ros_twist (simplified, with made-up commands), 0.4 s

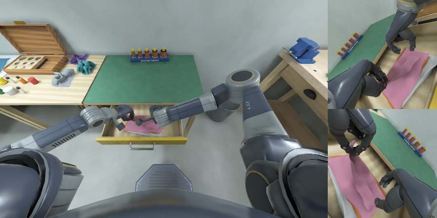R 432 57 800, 1 0 -100, 94 33 1, 36, tips 15 21 124, 23 72 125, 6 73 125, -10 40 66, -22 39 59. L 420 201 826, 6 -3 -100, -86 50 -7, 0, tips 16 -43 122, 23 -53 125, 6 -53 124, -10 -43 56, -22 -41 51. Base. Head 0 56. Camera 104 1 1400, 56 0 -83, 0 -100 0

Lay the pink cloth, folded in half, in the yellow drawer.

right_twist: {linear: {x: 0.004, y: 0.019, z: -0.004}, angular: {x: -0.01, y: 0.01, z: -0.06}}
right_gripper: {position: 0.036}
right_thumb: {thumb_x: 0.000, thumb_y: 0.000, thumb_z: 0.000}
right_index: {index_x: 0.000, index_y: 0.000, index_z: 0.000}
right_middle: {middle_x: 0.000, middle_y: 0.000, middle_z: 0.000}
right_ring: {ring_x: 0.000, ring_y: 0.000, ring_z: 0.000}
right_little: {little_x: 0.000, little_y: 0.000, little_z: 0.000}
left_twist: {linear: {x: 0.004, y: 0.002, z: 0.007}, angular: {x: 0.00, y: 0.00, z: -0.12}}
left_gripper: {position: 0.000}
left_thumb: {thumb_x: 0.000, thumb_y: 0.000, thumb_z: 0.000}
left_index: {index_x: 0.000, index_y: 0.000, index_z: 0.000}
left_middle: {middle_x: 0.000, middle_y: 0.000, middle_z: 0.000}
left_ring: {ring_x: 0.000, ring_y: 0.000, ring_z: 0.000}
left_little: {little_x: 0.000, little_y: 0.000, little_z: 0.000}
cmd_vel: {linear: {x: 0.000, y: 0.000}, angular: {z: 0.000}}
head: {pan: 0.00, tilt: 0.00}
